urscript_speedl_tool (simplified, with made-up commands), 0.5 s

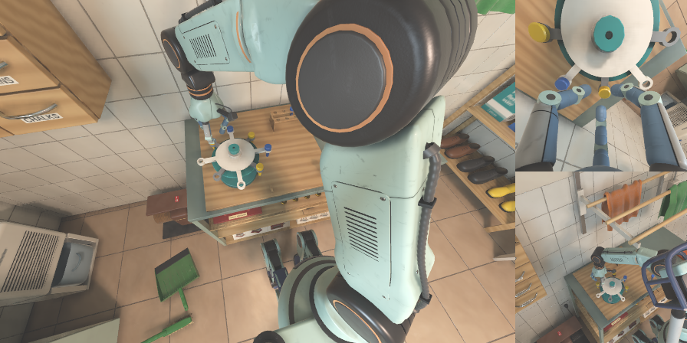R -142 426 389, -1 100 1, -88 -1 -48, 34, tips 0 -25 147, 22 12 147, -22 12 147. Base. Camera 596, 0 87 50, 100 0 0

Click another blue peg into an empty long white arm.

speedl(in_tool([0.151, -0.197, -0.064, 0.01, 0.01, -0.08]), a=5)
rq_move(193)
set_thumb([0.000, 0.000, 0.000])
set_index([0.000, 0.000, 0.000])
set_middle([0.000, 0.000, 0.000])
set_base([0.000, 0.000, 0.000])
